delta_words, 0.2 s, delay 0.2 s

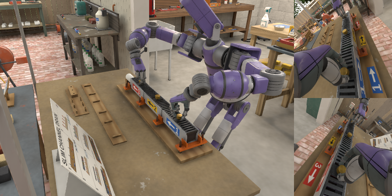R -38 596 1339, 0 100 1, 33 1 -94, 20, tips 14 28 124, 23 63 125, 6 63 125, -10 42 56. L 148 596 940, 0 100 -1, 72 -1 -70, 19, tips 16 -28 124, 24 -63 125, 6 -63 125, -10 -42 57. Base. Camera 728, 0 47 88, 100 0 0

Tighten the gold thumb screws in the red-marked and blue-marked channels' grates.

R right 0 cw 41 close 15t503519494i499492497m500492497r500499500 L right 0 cw 45 close 14t500483495i499508497m500509496r500499499 B500500500
